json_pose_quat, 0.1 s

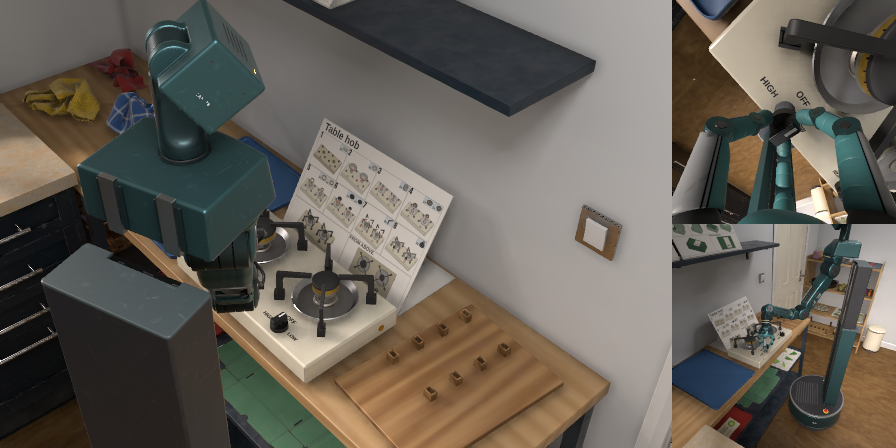R 441 323 110, 0 -1 -100, 8 -100 1, 32, tips 0 -24 152, 22 12 152, -21 12 152. Base. Camera -655 -604 1343, 68 38 -63, 49 -87 0
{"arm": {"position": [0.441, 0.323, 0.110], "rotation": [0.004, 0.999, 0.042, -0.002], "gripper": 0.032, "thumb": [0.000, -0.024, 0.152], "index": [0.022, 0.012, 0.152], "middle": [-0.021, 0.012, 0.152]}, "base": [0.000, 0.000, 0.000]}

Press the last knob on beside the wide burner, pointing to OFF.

{"arm": {"position": [0.443, 0.324, 0.107], "rotation": [0.002, 0.999, 0.042, 0.000], "gripper": 0.017, "thumb": [0.000, -0.013, 0.147], "index": [0.008, 0.004, 0.146], "middle": [-0.006, 0.005, 0.146]}}
